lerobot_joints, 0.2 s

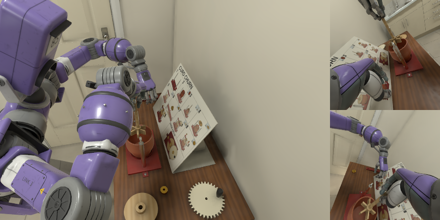R joints 141 47 -75 119 103 -69 17, 434 -37 273, 2 5 -100, 50 86 6, 3, tips 16 36 124, 24 53 125, 6 55 125, -10 43 56. L joints 122 62 -80 109 107 -64 -25, 494 163 134, 0 0 -100, -35 94 0, 24, tips 15 -27 124, 21 -66 126, 4 -67 126, -13 -66 121. Torso joints 321. Base. Camera 430 -579 740, 15 72 -68, 98 -21 0
{"right_j1.pos": 140.8, "right_j2.pos": 47.2, "right_j3.pos": -75.1, "right_j4.pos": 118.7, "right_j5.pos": 103.5, "right_j6.pos": -69.0, "right_j7.pos": 17.5, "right_grip.pos": 3, "right_thumb_x.pos": 16.1, "right_thumb_y.pos": 36.1, "right_thumb_z.pos": 123.9, "right_index_x.pos": 24.0, "right_index_y.pos": 52.6, "right_index_z.pos": 124.6, "right_middle_x.pos": 5.7, "right_middle_y.pos": 55.2, "right_middle_z.pos": 125.3, "right_ring_x.pos": -10.0, "right_ring_y.pos": 43.4, "right_ring_z.pos": 55.7, "left_j1.pos": 121.6, "left_j2.pos": 61.9, "left_j3.pos": -79.8, "left_j4.pos": 108.9, "left_j5.pos": 106.7, "left_j6.pos": -64.5, "left_j7.pos": -24.9, "left_grip.pos": 25, "left_thumb_x.pos": 14.9, "left_thumb_y.pos": -27.3, "left_thumb_z.pos": 124.2, "left_index_x.pos": 20.9, "left_index_y.pos": -66.4, "left_index_z.pos": 125.7, "left_middle_x.pos": 3.9, "left_middle_y.pos": -66.6, "left_middle_z.pos": 125.6, "left_ring_x.pos": -12.6, "left_ring_y.pos": -66.4, "left_ring_z.pos": 121.4, "t1.pos": 321.3, "forward.pos": 0.0, "left.pos": 0.0, "turn_left.pos": 0.0}

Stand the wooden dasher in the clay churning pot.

{"right_j1.pos": 137.5, "right_j2.pos": 49.2, "right_j3.pos": -75.8, "right_j4.pos": 122.0, "right_j5.pos": 100.1, "right_j6.pos": -65.7, "right_j7.pos": 17.6, "right_grip.pos": 0, "right_thumb_x.pos": 15.3, "right_thumb_y.pos": 42.5, "right_thumb_z.pos": 121.8, "right_index_x.pos": 23.0, "right_index_y.pos": 50.6, "right_index_z.pos": 124.6, "right_middle_x.pos": 5.5, "right_middle_y.pos": 49.5, "right_middle_z.pos": 122.6, "right_ring_x.pos": -10.0, "right_ring_y.pos": 43.4, "right_ring_z.pos": 55.6, "left_j1.pos": 121.6, "left_j2.pos": 61.9, "left_j3.pos": -79.8, "left_j4.pos": 108.9, "left_j5.pos": 106.8, "left_j6.pos": -64.5, "left_j7.pos": -24.9, "left_grip.pos": 25, "left_thumb_x.pos": 14.9, "left_thumb_y.pos": -27.4, "left_thumb_z.pos": 124.2, "left_index_x.pos": 20.9, "left_index_y.pos": -66.3, "left_index_z.pos": 125.7, "left_middle_x.pos": 3.9, "left_middle_y.pos": -66.6, "left_middle_z.pos": 125.6, "left_ring_x.pos": -12.8, "left_ring_y.pos": -66.2, "left_ring_z.pos": 121.8, "t1.pos": 321.2, "forward.pos": -0.2, "left.pos": 0.0, "turn_left.pos": 0.0}
